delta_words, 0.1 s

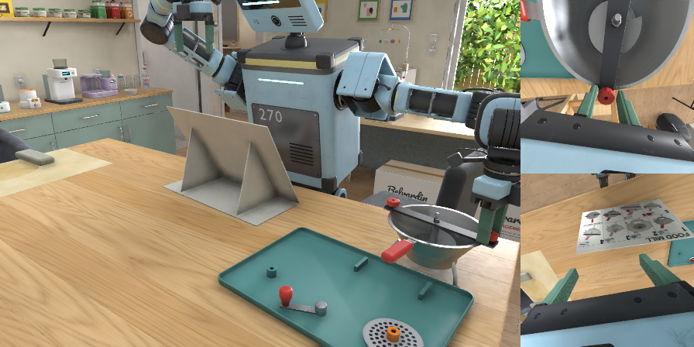R -189 55 1187, 0 100 0, 80 0 -60, 110. L 445 375 681, 0 100 0, 81 0 58, 35. Base. Camera 498, 0 35 94, 100 0 0

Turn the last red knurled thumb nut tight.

R down 1 L down 1 ccw 26 B500500500
